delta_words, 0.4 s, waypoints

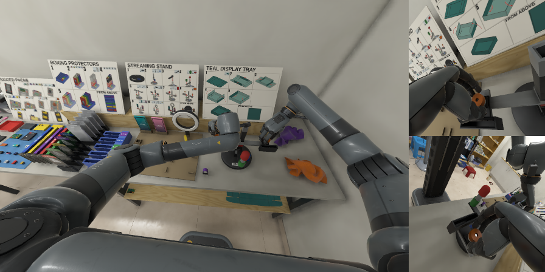R 318 529 424, -1 100 1, -90 0 -43, 30, tips 17 23 124, 26 70 125, 6 70 125, -13 40 66. L 67 531 444, 1 100 0, 33 -1 -94, 31, tips 17 -23 124, 26 -71 125, 6 -71 125, -13 -41 66. Head 6 50. Camera 707, 0 77 64, 100 0 0

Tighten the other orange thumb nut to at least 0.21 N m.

R left 2 up 1 near 1 tipnear 1 ccw 11 close 1t500501500i500499500m500500500r500500500 L up 1 ccw 1 open 1t500500500i500500500m500499500r500500500
